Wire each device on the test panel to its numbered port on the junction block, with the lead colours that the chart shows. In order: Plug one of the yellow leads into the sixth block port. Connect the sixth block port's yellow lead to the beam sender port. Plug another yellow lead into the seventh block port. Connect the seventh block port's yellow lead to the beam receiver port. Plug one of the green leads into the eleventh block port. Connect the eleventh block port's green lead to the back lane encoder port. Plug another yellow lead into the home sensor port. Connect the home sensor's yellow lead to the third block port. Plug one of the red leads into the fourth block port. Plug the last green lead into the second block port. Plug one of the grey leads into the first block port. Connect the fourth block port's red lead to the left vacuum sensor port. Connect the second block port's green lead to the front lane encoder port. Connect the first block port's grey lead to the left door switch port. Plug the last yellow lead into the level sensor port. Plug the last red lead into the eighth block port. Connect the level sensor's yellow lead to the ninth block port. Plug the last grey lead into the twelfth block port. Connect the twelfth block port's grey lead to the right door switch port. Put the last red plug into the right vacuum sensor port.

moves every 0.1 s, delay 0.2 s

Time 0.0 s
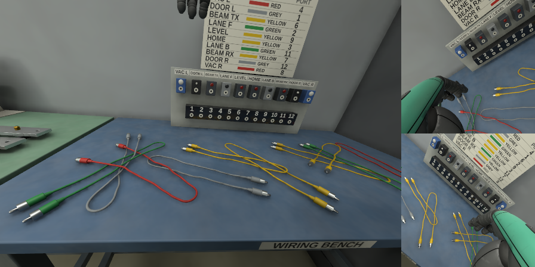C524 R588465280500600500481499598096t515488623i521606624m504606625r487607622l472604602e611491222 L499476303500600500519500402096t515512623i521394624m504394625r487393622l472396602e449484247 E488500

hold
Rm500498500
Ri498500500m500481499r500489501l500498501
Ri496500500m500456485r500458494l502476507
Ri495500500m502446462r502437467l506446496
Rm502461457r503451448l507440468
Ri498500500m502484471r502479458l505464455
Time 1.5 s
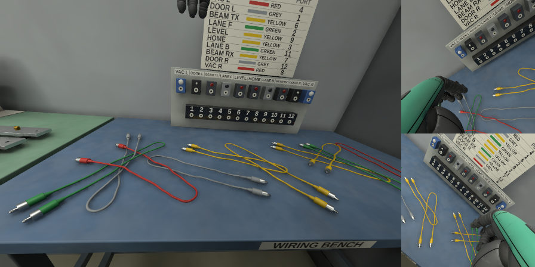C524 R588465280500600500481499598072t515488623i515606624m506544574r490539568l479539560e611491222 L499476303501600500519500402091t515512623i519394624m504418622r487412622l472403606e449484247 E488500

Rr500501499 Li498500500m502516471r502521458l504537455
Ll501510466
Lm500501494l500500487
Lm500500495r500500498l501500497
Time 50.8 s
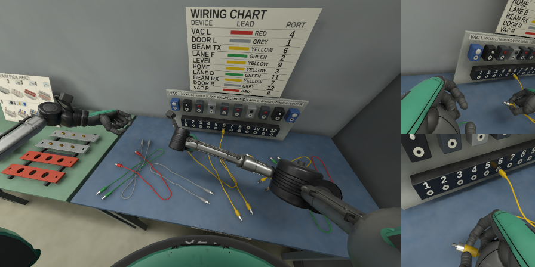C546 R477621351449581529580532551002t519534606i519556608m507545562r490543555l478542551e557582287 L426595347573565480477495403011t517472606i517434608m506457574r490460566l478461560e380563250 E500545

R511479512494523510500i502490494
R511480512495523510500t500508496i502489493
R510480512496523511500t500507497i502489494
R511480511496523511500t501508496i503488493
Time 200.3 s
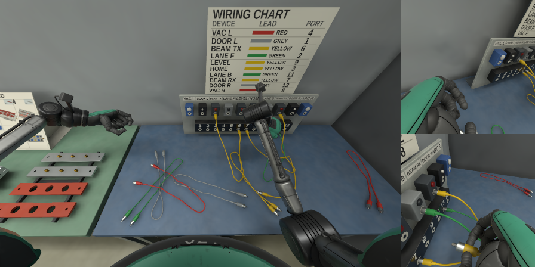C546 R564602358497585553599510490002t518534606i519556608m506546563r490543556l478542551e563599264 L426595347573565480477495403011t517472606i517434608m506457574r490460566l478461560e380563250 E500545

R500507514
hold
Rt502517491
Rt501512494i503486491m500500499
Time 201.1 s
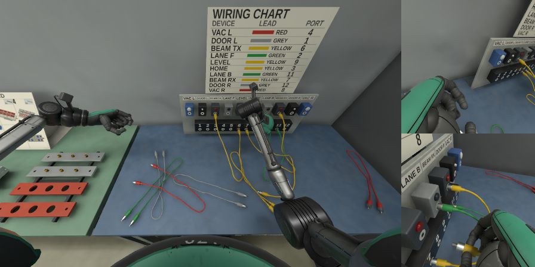C546 R564606366497585553599510490002t518534606i519556609m506546562r490543556l478542550e561597268 L426594347573565480477495403011t517472606i517434608m506457574r490460566l478461560e380563250 E500545

hold
hold
hold
hold
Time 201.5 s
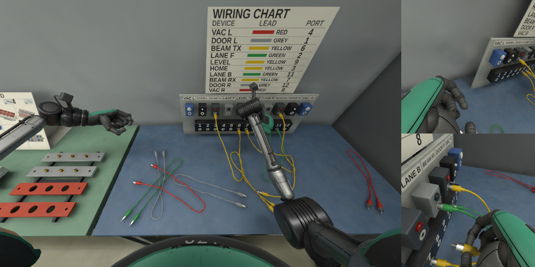C546 R564606366497585553599510490003t518533607i520556609m506546562r490543556l478542550e562597268 L426594347573565480477495403011t517472606i517434608m506457574r490460566l478461560e380563250 E500545

hold
hold
hold
hold
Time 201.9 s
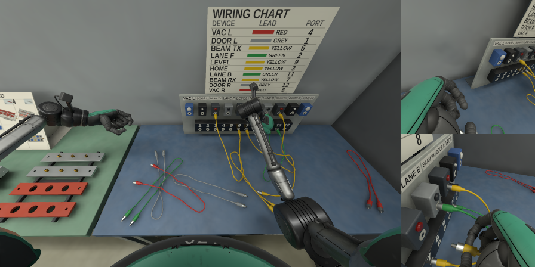C546 R564606366497585553599510490003t518533607i520556609m506546562r490543556l478542550e562597268 L426594347573565480477495403011t517472606i517434608m506457574r490460566l478461560e380563250 E500545

hold
R501499508
R502498517500501501500
R503497521500502501500
R502498520t501509496i501489493m500499501
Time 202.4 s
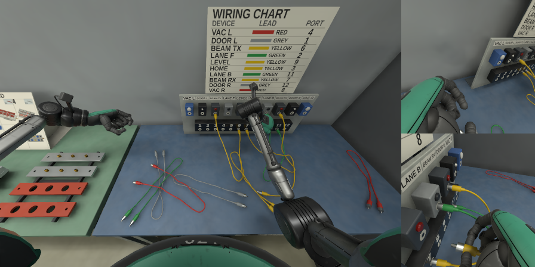C546 R564606369497585553599510490003t518533607i520556609m506546562r490543556l478542550e561596271 L426594347573565480477495403011t517472606i517434608m506457574r490460566l478461560e380563250 E500545

R501498516500501500500t501508496
R501498511
R501499507
R500499506t504508496i494490493
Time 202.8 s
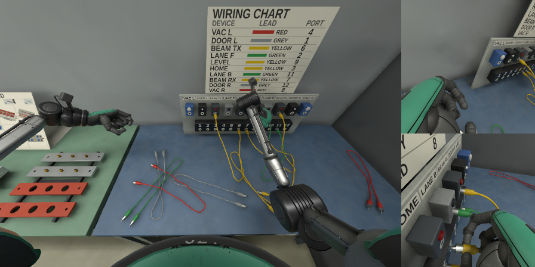C546 R565605376497585552599511488001t517534607i527554608m506545563r490543556l478542550e559592276 L426594347573565480477495403011t517472606i517434608m506457574r490460566l478461560e380563250 E500545

R500499506
R500500505
hold
Rt504510495i499488493
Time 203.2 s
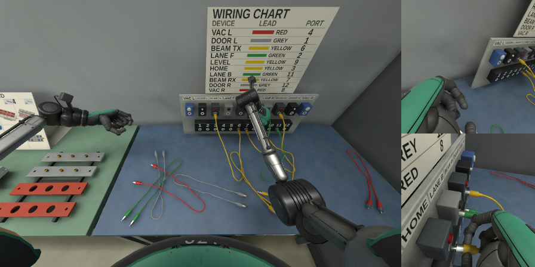C546 R565605379497585552599511487002t517534607i522556608m506545563r490543556l478542550e559590278 L426594347573565480477495403011t517472606i517434608m506457574r490460566l478461560e380563250 E500545

Rt505512494i500487492
Rt505514492i501485490
Rt504516491
Rt504517490i504484490
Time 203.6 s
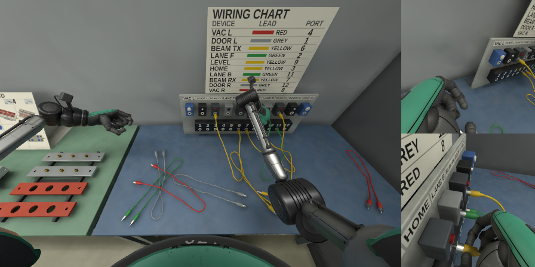C546 R565605379497585553599511488002t518533607i519556608m506545563r490543556l478542550e558590278 L426594347573565480477495403011t517472606i517434608m506457574r490460566l478461560e380563250 E500545

Rt504518489i504483489
R502498502
R502496504
R501495506
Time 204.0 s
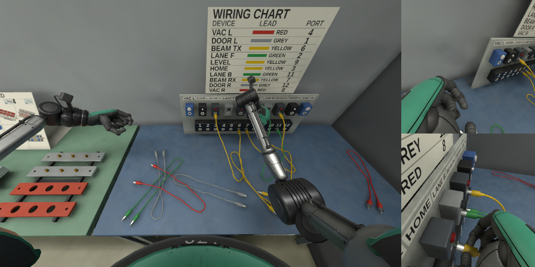C546 R565605379497585553599511488002t519533606i519556608m506545563r490543556l478542550e559590279 L426594347573565480477495403011t517472606i517434608m506457574r490460566l478461560e380563250 E500545

R501496508
R501497510
R501497511t502518489i504482488
R500498511
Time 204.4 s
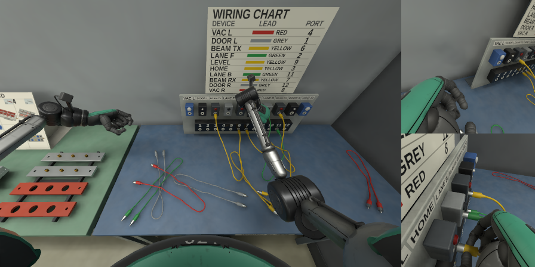C546 R565604381497585552599511488002t517534606i519556608m506545563r490543556l478542550e558589281 L426594347573565480477495403011t517472606i517434608m506457574r490460566l478461560e380563251 E500545

R500498508
R500498503
R500499498
R500499497
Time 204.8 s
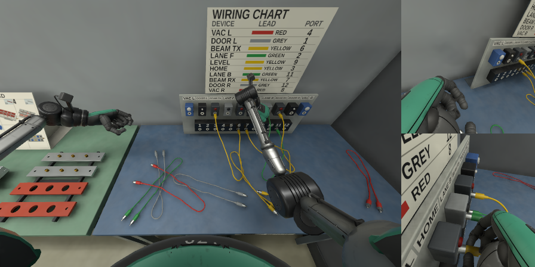C546 R565604383497585552599511487001t515534606i519556608m506545563r490543556l478542550e558588282 L426594347573565480477495403011t517472606i517434608m506457574r490460566l478461560e380563251 E500545

hold
Rt504517490i504483489
Rt504518489i504482488
Rt503517490i504483489
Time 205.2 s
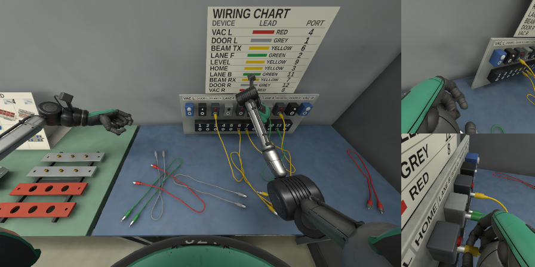C546 R565604381497585552599511488002t516534607i519556608m506545563r490543556l478542550e558589280 L426594347573565479477495403011t517472606i517434608m506457574r490460566l478461560e380563250 E500545

Rt501508496i501492496
Rt500499500i500499500
Ri500501500
Rt500498499i500501499
Rt500498499i500501499
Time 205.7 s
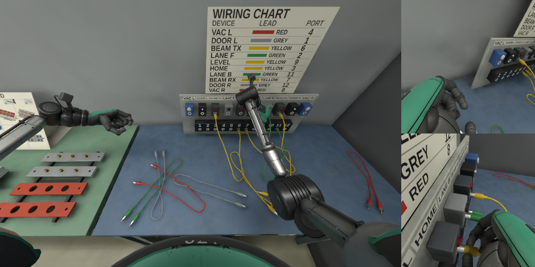C546 R565604381497585553599511488004t516532607i518558609m506545563r490543556l478542550e558589280 L426594347573565480477495403011t517472606i517434608m506457574r490460566l478461560e380563250 E500545

Rt500496500i500503499
Rt501494501i499509499m500499505r500498504l500498503
Rt501497500i499508499m500498507r500499503l500499503
Rt501500500i499504500m500499507r500498506l500499504
Rt501502499m500500506r500499504
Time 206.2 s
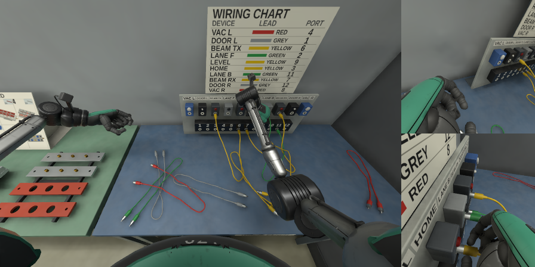C546 R565604381497585552599511488012t516527607i518564608m506544566r490542558l478541552e558589280 L426594347573565480477495403011t517472606i517434608m506457574r490460566l478461560e380563250 E500545

Ri500499500r500500504l501497504
Rm500501503r500500502l501498503
R501497499r500500502l501499503
R501494499m500500501r500500502
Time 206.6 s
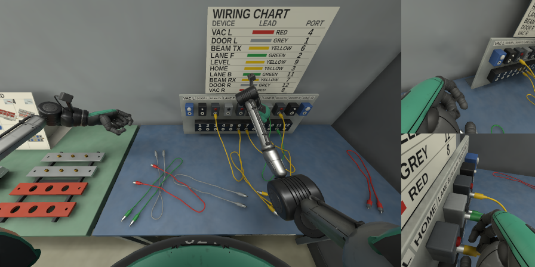C546 R565604381497585552599511488012t517528606i517566608m506543573r490541563l478539557e558589280 L426594347573565480477495403011t517472606i517434608m506457574r490460566l478461560e380563250 E500545

R502486494r500500502l500500502
R503478487r500499501e507501498
R503473478r500499501
R503472471
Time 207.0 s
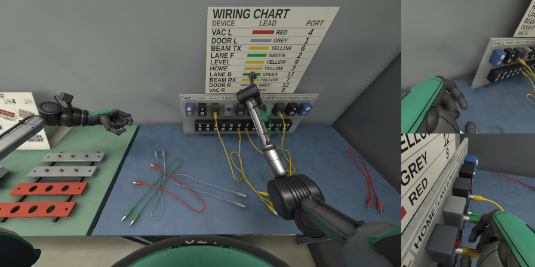C546 R566600379497585553599511488011t517528606i517566608m506543574r490541566l479539559e559589280 L426594347573565480477495403011t517472606i517434608m506457574r490460566l478461560e380563250 E500545

R502480477
R502490489
hold
hold
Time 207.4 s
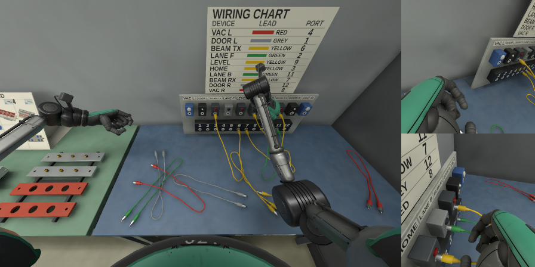C546 R567590370497585553599511488011t517528606i517566608m506543574r490540566l478539560e561591277 L426594347573565480477495403011t517472606i517434608m506457574r490460566l478461560e380563250 E500545

hold
hold
hold
R499501500499499501500
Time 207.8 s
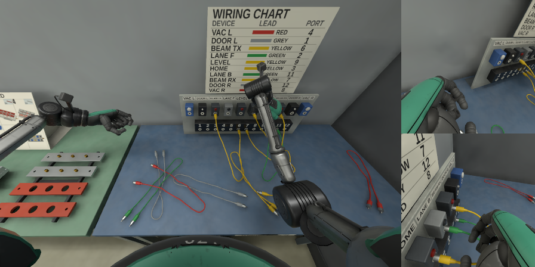C546 R567590370497585552599511488011t517528606i517566608m506543574r490540566l478539560e562591277 L426595347573565480477495403011t517472606i517434608m506457574r490460566l478461560e380563250 E500545

R499504501498497502500
R499507502498494503500e508500498
R499510502497492504500e513500497
R499511502496489506500e514500497
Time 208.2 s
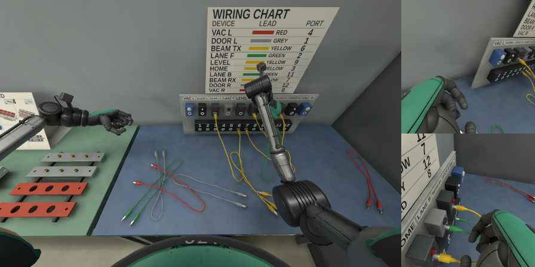C546 R566591370494586551599512490011t517528606i517566608m506543574r490540566l478539560e563591277 L426595347573565480477495403011t517472606i517434608m506457574r490460566l478461560e380563250 E500545

R498513501495487508500e515501496
R496515500495484509500e518501494
R494515499495482510500e521500493
R493514497496481512500e523499492
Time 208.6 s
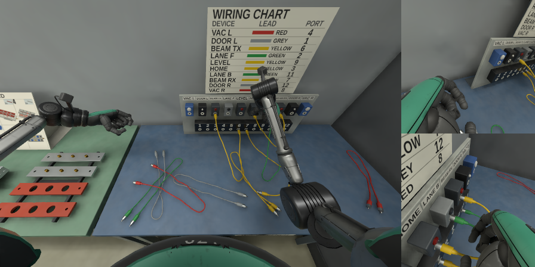C546 R565597371479588543598521505011t517528606i517566608m506543574r490540566l478539560e569591275 L426595347573565480477495403011t517472606i517434608m506457574r490460566l478461560e380563250 E500545

R492512494496479513500e524499491
R491509492496477514500e525497490
R491507489497475515500e527496489
R492506485497473515500e528495487
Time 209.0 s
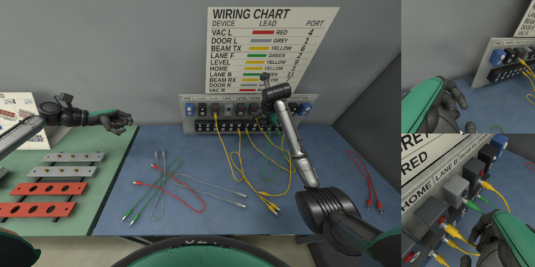C546 R560602369455585528588537531011t517528606i517566608m506543574r490540566l478539560e579591272 L426594347573565480477495403011t517472606i517434608m506457574r490460566l478461560e380563250 E500545

R494504482499470515500e528494486
R498501481502467514500e528493485
R503499480505466513500e528492484
R507497480509466512500e527491484
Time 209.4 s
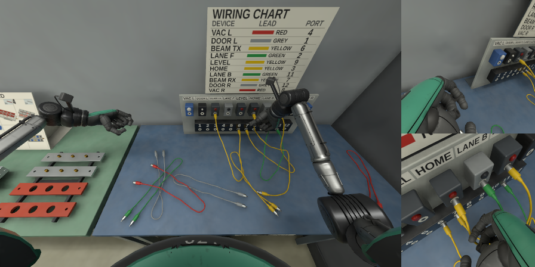C546 R557604361432574502560553560011t517528606i517566607m506543574r490540566l478539560e590588266 L426595347573565480477495403011t517472606i517434608m506457574r490460566l478461560e380563250 E500545

R511493483513468511500e524490485
R514492485515471509500i500499500e521489486
R517490488517476508500e519489487
R517489491517480507500e518490488
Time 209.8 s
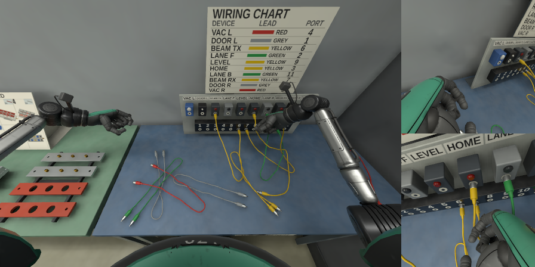C546 R559602353427565478517548586011t517528606i517566608m506543574r490540566l478539560e600584260 L426594347573565480477495403011t517472606i517434608m506457574r490460566l478461560e380563250 E500545

R517488493517483507500e515490490
R516488495517486506500e513491491
R515487497516490504500e511491492
R512490498513493503500e509493493
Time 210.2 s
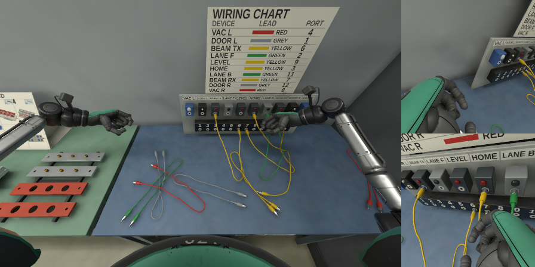C546 R566598349428564473487526596011t517528606i517565608m506543574r490540566l478539560e607580256 L426595347573565480477495403011t517472606i517434608m506457574r490460566l478461560e380563250 E500545

R510491499510495503500e507495495
R507493499508496502500e505496497
R504496499505498501500
R502498500
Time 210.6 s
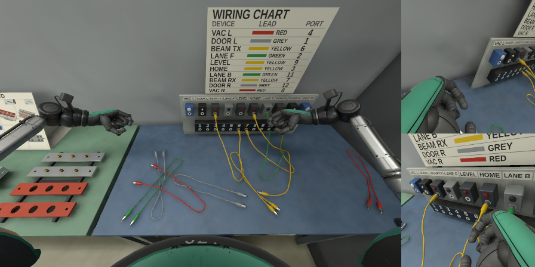C546 R571594349428565477477508597011t517528606i517565608m506543574r490540566l478539560e610577254 L426595347573565480477495403011t517472606i517434608m506457574r490460566l478461560e380563250 E500545

hold
hold
R501513480501505497500e505506471
R502527460502511494500e502516442
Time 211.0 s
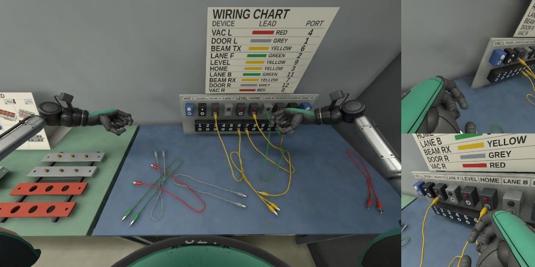C546 R572593349428566479476505597011t517528606i517565608m506543574r490540566l478539560e610577253 L426595347573565480477495403011t517472606i517434608m506457574r490460566l478461560e380563250 E500545

R503534448502514492500e497516426
R503533447502514492500e491511426
R502534447502514492500
R502536448501514492500
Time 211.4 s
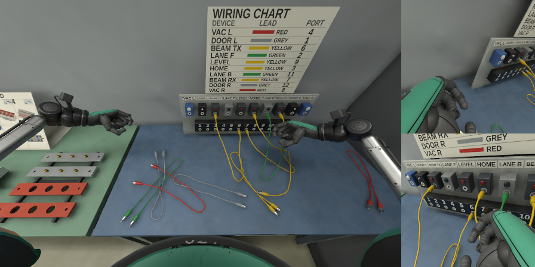C546 R573604333431572492491504600011t517528606i517565608m506543574r490540566l478539560e610583226 L426595347573565480477495403011t517472606i517434608m506457574r490460566l478461560e380563250 E500545

R502535449500514492500
R502535450500513492500
R500535458500511493500
R498535468500508495500
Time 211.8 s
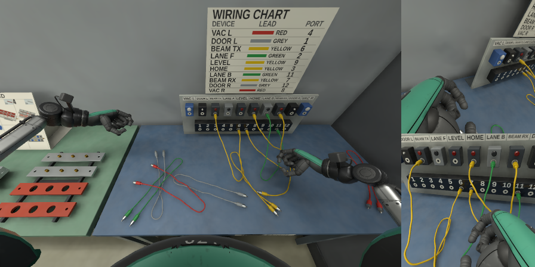C546 R575618313439579506512501599011t517528606i517565608m506543574r490540566l478539560e598583198 L426595347573565479477495403011t517472606i517434608m506457574r490460566l478461560e380563250 E500545

R496535483500504497500
R495534494
R496522500499500500500
R499509500
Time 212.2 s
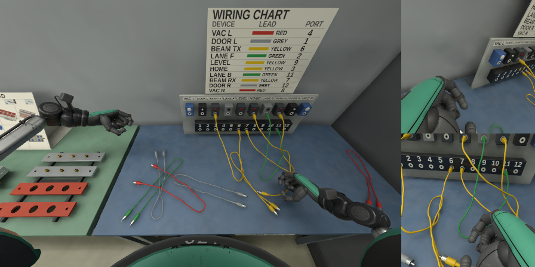C546 R574633302446583513522500597011t517528606i517565608m506543574r490540566l478539560e590583189 L426595347573565480477495403011t517472606i517434608m506457574r490460566l478461560e380563251 E500545

hold
hold
R492507503496503498500
R485515506492505497500
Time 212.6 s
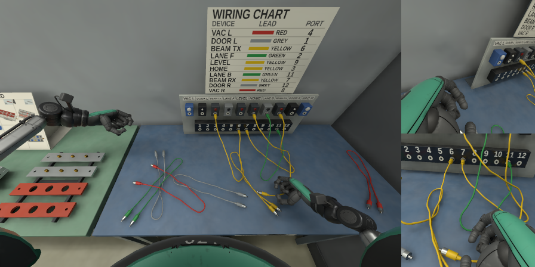C546 R574637302445583512522500597011t517528606i517565608m506543574r490540566l478539560e589584189 L426595347573565480477495403011t517472606i517434608m506457574r490460566l478461560e380563250 E500545

R482517508491506496500
R485516507491506497500
R490514504494504498500
R495513501
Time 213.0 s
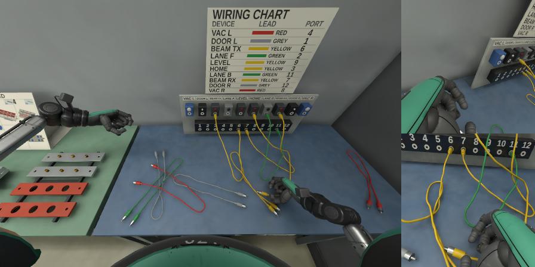C546 R568643304449586507529509595011t517528606i517565608m506543574r490540566l478539560e584590194 L426595347573565480477495403011t517472606i517434608m506457574r490460566l478461560e380563250 E500545

R499512500
R500510500500500499500
R500507500
Ri500501501
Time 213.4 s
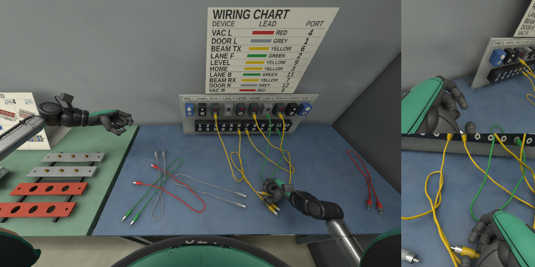C546 R566648305450587505531512594011t517528606i517565607m506543574r490540566l478539560e582592195 L426595347573565480477495403011t517472606i517434608m506457574r490460566l478461560e380563250 E500545

hold
Rt500505501i500497502
hold
Rt500504500i500497501
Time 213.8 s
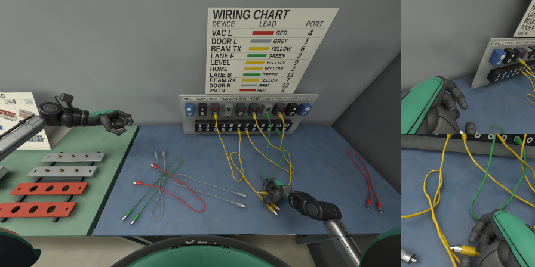C546 R566649305451587506532511594010t517529606i518564606m506543574r490540566l478539560e582592195 L426595347573565480477495403011t517472606i517434608m506457574r490460566l478461560e380563250 E500545

Rt500503499i500496501
hold
Rt500498500i500501501
Rt501506497i501495498m500500499r500500498l501501499
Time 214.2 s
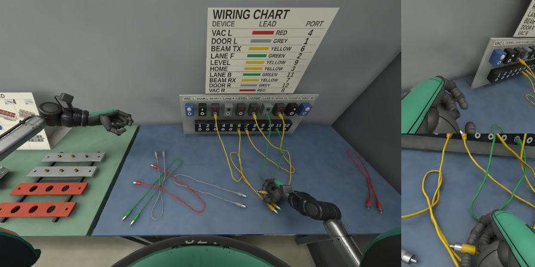C546 R566649305451587506532511594003t517533607i518559607m506543574r490540566l478539560e582592195 L426595347573565480477495403011t517472606i517434608m506457574r490460566l478461560e380563250 E500545

Rt501514493i502488494m500500497r500500497l501500497
Rt502518490i503484491r500500497l501500497
Rt502517490m500500497r500500497l501500497
Rm500500497r500500497
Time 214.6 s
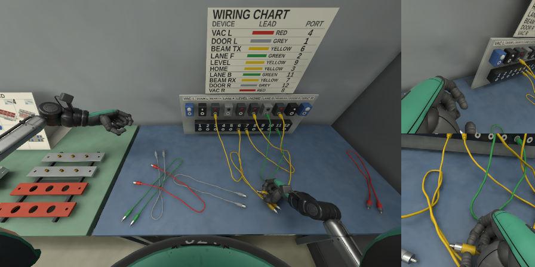C546 R566649305451587506532511594001t518534606i519558606m506543572r490540564l479539558e582592195 L426595347573565480477495403011t517472606i517434608m506457574r490460566l478461560e380563250 E500545

Rt501517490i503484491m500500497r500500497l500500498
Rt501517490m500500497r500500497l500500498
Rm500500497l500500498
R500500499t501518489m500500497r500501497l500501498
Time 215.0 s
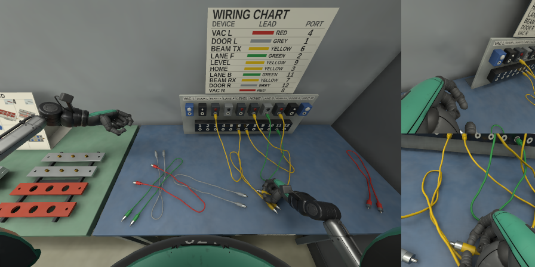C546 R566649305451587506532511594001t519535606i519558607m507543568r490540561l479539555e582592195 L426595347573565480477495403011t517472606i517434608m506457574r490460566l478461560e380563250 E500545

R499497499
R500490499i503483490m500501497l500501498
R500482500t501514492i502486493r500501499
R500476500t500510495i501490495m500501498r500501498
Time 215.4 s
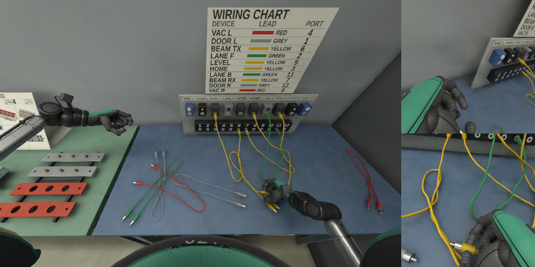C546 R566648305451587505532512594001t518535606i519558607m507544565r490541558l479540552e582592195 L426595347573565480477495403011t517472606i517434608m506457574r490460566l478461560e380563250 E500545

R500472500t500508496i501492496l500501499
R501476500r500501499
R500487501i502492496r499502500
hold
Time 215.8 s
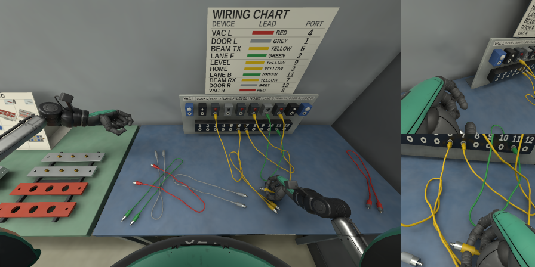C546 R566638305451587505532512594002t518535607i518558608m507545563r490541556l478541551e584590194 L426595347573565480477495403011t517472606i517434608m506457574r490460566l478461560e380563250 E500545

hold
hold
R497499501499502501500
R483493510494509503500
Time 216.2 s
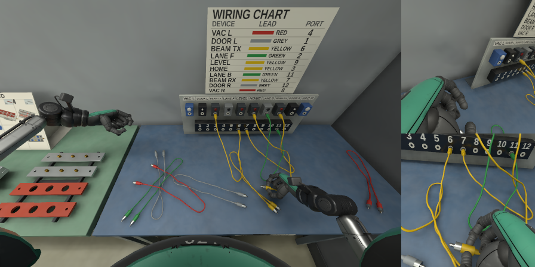C546 R566636305451587505531512594002t518535607i519558608m507545563r490543556l478541551e584590194 L426595347573565480477495403011t517472606i517434608m506457574r490460566l478461560e380563250 E500545

R467487521488516504500e473529532
R458482527486521505500t501510494i501491495e466534544
R456481528485522507500t501512493i501489494e475527550
R457481526486522508500t502514492i502488493e486520553
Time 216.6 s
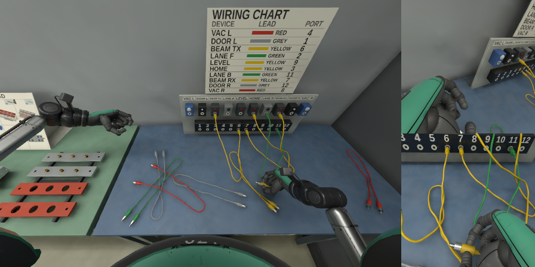C546 R557633310447585504545524586002t518535607i519558608m507545563r489543556l478541551e574600205 L426595347573566480477495403011t517472606i517434608m506457574r490460566l478461560e380563251 E500545

R459481526487521509500t502515491i503486492e494513554
R460482525488521510500t502517490i501484490e497508554
R460483525488522510500t503519488i498484489e497503553
R462490523489522511500t503518489e494500544
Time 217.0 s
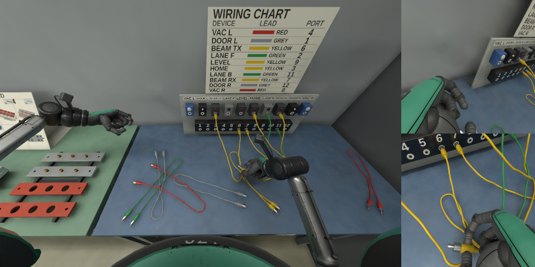C546 R539625321438578505564546562001t517535606i521557608m507545563r489543556l478541551e571606227 L426594347573565480477495403011t517472606i517434608m506457574r490460566l478461560e380562250 E500545

R466498521491523511500e491499533
R474510519494523510500e493499520
R481518521496523508500e498499516
R488515531498522505500e502495526
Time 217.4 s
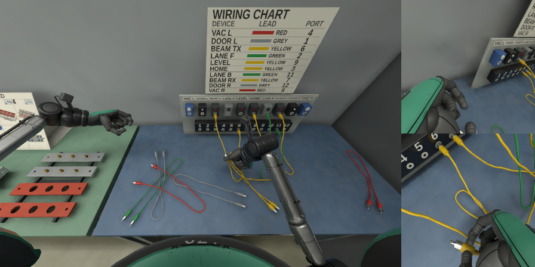C546 R523622330430570516570563532001t519535606i520557608m507545563r489543556l478541551e567606241 L426595347573565480477495403011t517472606i517434608m506457574r490460566l478461560e380563250 E500545

R492507543500522502500e504490540
R494502549501520501500e502486545
R494503547500518500500e497485543
R495506541500515500500e494485536
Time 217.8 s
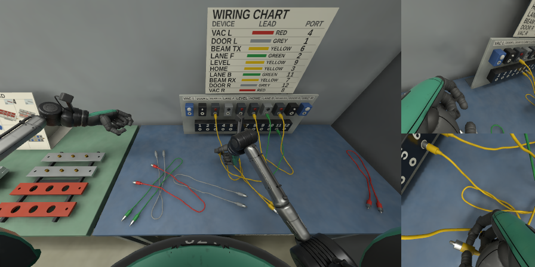C546 R518627346434566536572569508001t519535606i520557608m507545563r489543556l478541551e568602256 L426594347573565480477495403011t517472606i517434608m506457574r490460566l478461560e380563250 E500545

R496509535501512500500e489488527
R497512530501509500500
R497512526500507500500
R498508516500504500500
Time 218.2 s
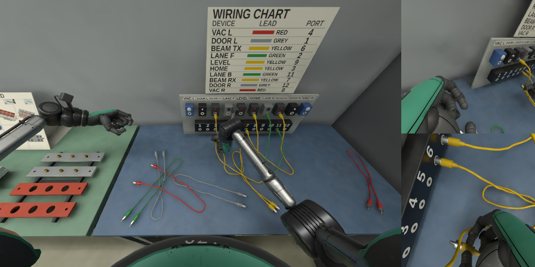C546 R516630363442566549572569493001t519535606i520557608m507545563r489543556l478541551e563597269 L426595347573565480477495403011t517472606i517434608m506457574r490460566l478461560e380563250 E500545

hold
Rt501517490i502484490
Rt501512493i501488493m500501499r500500499l500501500
Rt500509496i500492496
